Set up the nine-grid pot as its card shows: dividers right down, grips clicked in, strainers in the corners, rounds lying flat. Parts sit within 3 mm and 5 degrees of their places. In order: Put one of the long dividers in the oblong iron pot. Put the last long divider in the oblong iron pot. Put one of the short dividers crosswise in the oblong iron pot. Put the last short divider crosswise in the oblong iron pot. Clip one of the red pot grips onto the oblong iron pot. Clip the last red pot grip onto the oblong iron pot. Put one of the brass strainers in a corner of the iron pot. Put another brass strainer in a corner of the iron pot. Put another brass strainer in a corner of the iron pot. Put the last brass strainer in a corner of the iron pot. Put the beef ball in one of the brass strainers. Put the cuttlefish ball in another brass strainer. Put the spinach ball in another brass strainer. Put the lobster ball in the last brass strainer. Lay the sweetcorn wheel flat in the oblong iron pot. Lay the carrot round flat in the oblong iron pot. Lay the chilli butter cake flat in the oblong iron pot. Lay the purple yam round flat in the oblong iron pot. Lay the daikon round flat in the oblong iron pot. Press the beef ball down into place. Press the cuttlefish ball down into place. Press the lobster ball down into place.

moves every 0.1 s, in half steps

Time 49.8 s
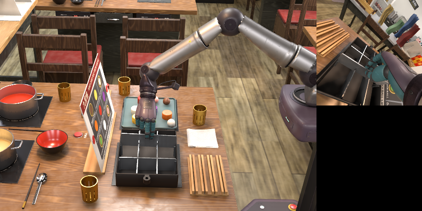C532 R497734578496599488499488401000t515540624i524553625m506553625r490543556l478542551e566633609

R500506500500500497500
Rt500512496i498494498m499492496
hold
hold
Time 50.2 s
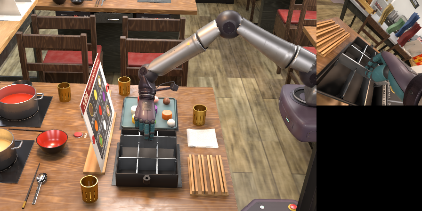C532 R497735578497599488499488401000t515540624i523553625m506553625r490543556l478542551e566634608

R500512500
R499528501
R499542501
R500546500
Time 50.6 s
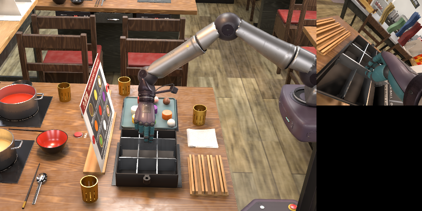C532 R497739578497599488499488401000t515540624i523553625m506553625r490543556l478542551e564637608

R500536500500500500500
R500526500
R500514500
hold
